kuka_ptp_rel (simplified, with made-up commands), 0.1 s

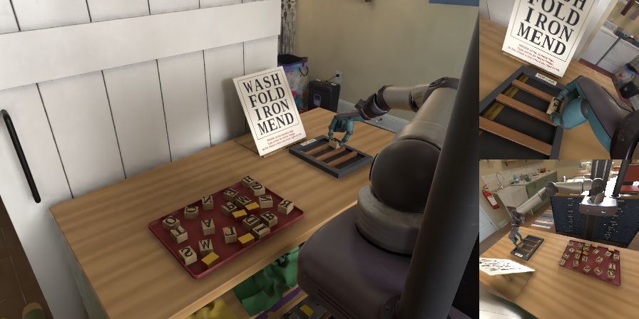R joints 73 87 56 39 -13 52 -57, 559 -483 44, 12 26 -96, 99 -4 11, 18, tips 14 24 124, 15 70 125, 6 45 63, -10 43 56, -22 42 51. Torso joints 747. Base. Camera -162 502 636, 70 -52 -49, -62 -79 -3

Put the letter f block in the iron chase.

PTP_REL {A1 -1.68, A2 -0.19, A3 -1.37, A4 -2.07, A5 -0.59, A6 1.60, A7 1.69}
GRIP(2.8)
